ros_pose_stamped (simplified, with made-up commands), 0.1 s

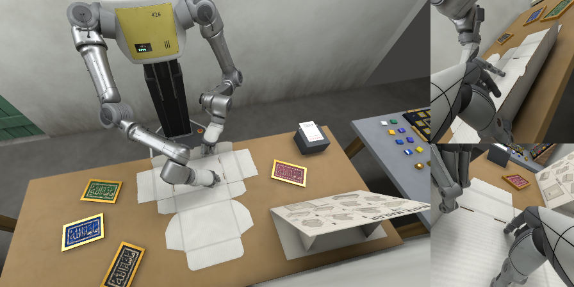R 667 103 15, -16 4 -99, 22 98 1, 73, tips 9 -11 133, 17 109 135, 7 47 80, -10 43 71. L 533 143 45, 16 -11 -98, -80 57 -20, 28, tips 15 -21 122, 17 -83 124, 6 -47 80, -11 -44 71. Base. Camera 1035 53 877, -53 14 -83, 25 97 0
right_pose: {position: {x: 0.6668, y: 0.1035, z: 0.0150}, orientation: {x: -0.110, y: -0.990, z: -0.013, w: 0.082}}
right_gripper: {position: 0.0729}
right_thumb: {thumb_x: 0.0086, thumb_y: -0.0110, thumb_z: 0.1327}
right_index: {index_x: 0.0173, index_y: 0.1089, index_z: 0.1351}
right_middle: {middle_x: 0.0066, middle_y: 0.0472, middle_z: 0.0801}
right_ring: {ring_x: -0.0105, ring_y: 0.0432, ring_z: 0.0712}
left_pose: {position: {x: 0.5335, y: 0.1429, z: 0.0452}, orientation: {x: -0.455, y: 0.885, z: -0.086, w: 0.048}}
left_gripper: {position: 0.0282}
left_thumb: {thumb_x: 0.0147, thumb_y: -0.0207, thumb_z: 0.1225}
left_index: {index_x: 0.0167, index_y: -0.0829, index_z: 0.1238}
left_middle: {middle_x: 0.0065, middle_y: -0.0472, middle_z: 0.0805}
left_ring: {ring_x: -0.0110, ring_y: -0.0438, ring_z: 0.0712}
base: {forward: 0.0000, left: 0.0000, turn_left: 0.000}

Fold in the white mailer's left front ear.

right_pose: {position: {x: 0.6642, y: 0.1034, z: 0.0069}, orientation: {x: -0.111, y: -0.990, z: -0.016, w: 0.086}}
right_gripper: {position: 0.0582}
right_thumb: {thumb_x: 0.0096, thumb_y: -0.0004, thumb_z: 0.1356}
right_index: {index_x: 0.0174, index_y: 0.1021, index_z: 0.1365}
right_middle: {middle_x: 0.0066, middle_y: 0.0475, middle_z: 0.0800}
right_ring: {ring_x: -0.0103, ring_y: 0.0433, ring_z: 0.0715}
left_pose: {position: {x: 0.5320, y: 0.1808, z: 0.0403}, orientation: {x: -0.466, y: 0.880, z: -0.081, w: 0.044}}
left_gripper: {position: 0.0292}
left_thumb: {thumb_x: 0.0149, thumb_y: -0.0183, thumb_z: 0.1227}
left_index: {index_x: 0.0161, index_y: -0.0833, index_z: 0.1248}
left_middle: {middle_x: 0.0065, middle_y: -0.0472, middle_z: 0.0800}
left_ring: {ring_x: -0.0110, ring_y: -0.0438, ring_z: 0.0704}
base: {forward: 0.0000, left: 0.0001, turn_left: 0.000}
